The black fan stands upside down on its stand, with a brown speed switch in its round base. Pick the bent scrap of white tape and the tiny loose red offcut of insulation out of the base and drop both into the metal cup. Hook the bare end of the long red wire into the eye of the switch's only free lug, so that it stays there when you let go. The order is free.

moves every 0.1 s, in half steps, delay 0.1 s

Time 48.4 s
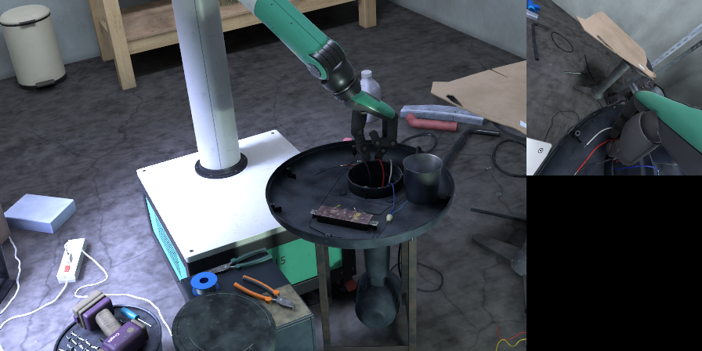C531 R545709610490598481599512512001t521543653i524573655m509554593

R500512500
R500510500
hold
hold
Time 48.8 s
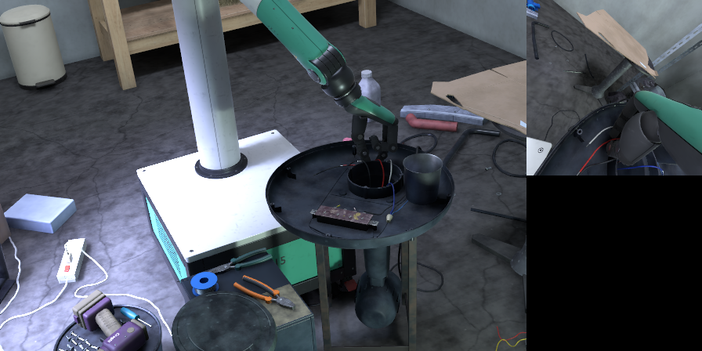C531 R545712610491598481599512512000t521543653i524573655m509554593

hold
Rt500506500i500496500
hold
Rt500506500i500496500
Rt500505500i501495500
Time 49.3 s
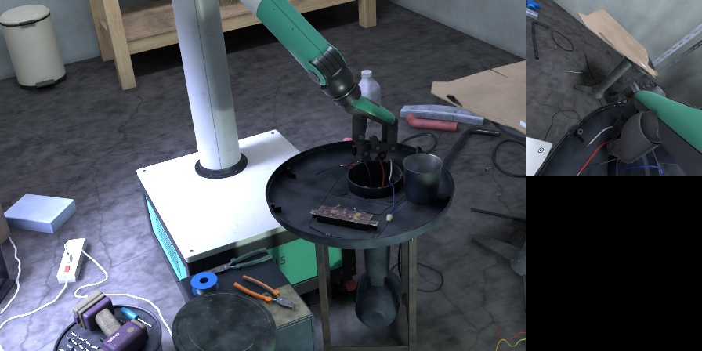C531 R545712610490598481599512512000t521547654i524570655m509554593

Rt500505500
Rt500507500i501495500
Rt500507499i501494499
Ri501494499
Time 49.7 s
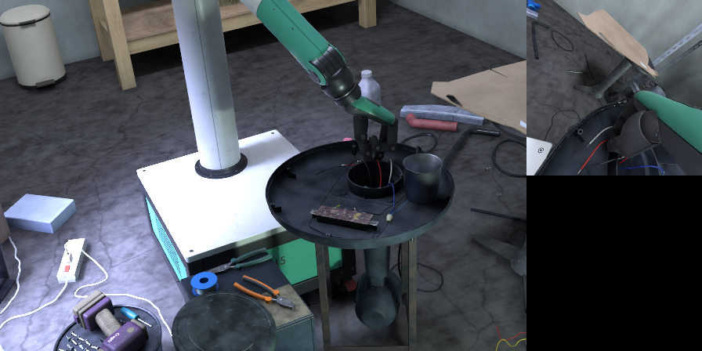C531 R545712610491598481599512512000t522550655i525568656m509554593

Rt500508497i501493498
Rt500511496i501490497m500500496
R500496500t500510497i501492498
R500492500m500500496
